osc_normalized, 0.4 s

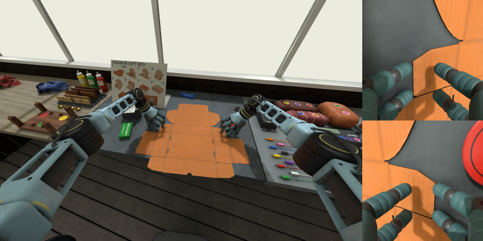R 626 -196 23, 0 47 -88, 0 -88 -47, 23, tips 19 -20 131, 19 19 131, -19 20 131, -19 -21 131. L 628 184 23, 0 -46 -89, 0 -89 46, 24, tips 19 21 131, 19 -20 131, -19 -20 131, -19 21 131. Base. Head 6 43. Camera 136 8 537, 73 7 -68, 10 -99 0

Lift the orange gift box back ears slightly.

[-0.009, 0.066, -0.001, -0.003, -0.001, -0.014, 0.54, 0.000, 0.000, 0.000, 0.000, 0.000, 0.000, 0.000, 0.000, 0.000, 0.000, 0.000, 0.000, 0.003, -0.062, 0.001, -0.018, -0.002, -0.014, 0.53, 0.000, 0.000, 0.000, 0.000, -0.007, 0.001, 0.000, -0.007, 0.001, 0.000, 0.000, 0.000, 0.000, 0.000, 0.000, 0.000, 0.000]
